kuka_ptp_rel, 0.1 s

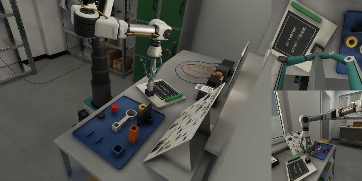R joints 80 28 -92 90 -99 83 -7, 509 -25 883, 0 1 -100, -36 -93 -1, 15, tips 0 -12 198, 13 6 198, -14 6 199. Torso joints 397. Base. Camera 995 -805 1407, -50 65 -56, 77 64 6

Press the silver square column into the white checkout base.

PTP_REL {A1 -0.01, A2 0.03, A3 -0.01, A4 0.13, A5 -0.03, A6 -0.02, A7 0.10}
GRIP(0.1)
